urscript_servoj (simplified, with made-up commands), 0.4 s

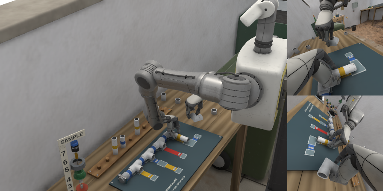R joints -6 56 -39 131 25 -49 4, 408 -261 74, 11 -10 -99, 63 77 0, 17, tips 15 27 134, 17 71 135, 7 48 68, -11 46 61. L joints 90 4 -145 82 53 27 52, 445 -116 31, -34 3 -94, 10 99 0, 12, tips 15 -29 134, 17 -67 135, 7 -48 70, -11 -46 63. Torso joints 922. Base. Camera -134 1336 1245, 40 -75 -52, -89 -45 -4
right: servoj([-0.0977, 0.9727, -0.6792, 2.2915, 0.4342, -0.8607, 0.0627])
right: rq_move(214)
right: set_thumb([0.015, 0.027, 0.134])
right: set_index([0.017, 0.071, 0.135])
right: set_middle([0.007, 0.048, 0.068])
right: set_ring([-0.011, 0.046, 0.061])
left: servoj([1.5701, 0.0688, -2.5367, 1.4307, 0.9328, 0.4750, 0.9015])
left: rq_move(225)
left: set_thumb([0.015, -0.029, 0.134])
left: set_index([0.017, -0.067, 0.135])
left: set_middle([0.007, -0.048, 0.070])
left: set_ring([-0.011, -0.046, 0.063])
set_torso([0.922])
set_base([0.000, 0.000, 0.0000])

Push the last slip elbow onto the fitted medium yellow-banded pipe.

right: servoj([0.0317, 0.9075, -0.8958, 2.3490, 0.4562, -0.9301, -0.0897])
right: rq_move(251)
right: set_thumb([0.016, 0.042, 0.130])
right: set_index([0.018, 0.057, 0.131])
right: set_ring([-0.011, 0.047, 0.060])
left: servoj([1.5705, 0.0691, -2.5358, 1.4320, 0.9330, 0.4734, 0.9009])
left: rq_move(255)
left: set_thumb([0.015, -0.035, 0.132])
left: set_index([0.018, -0.061, 0.134])
set_base([0.000, 0.000, 0.0003])
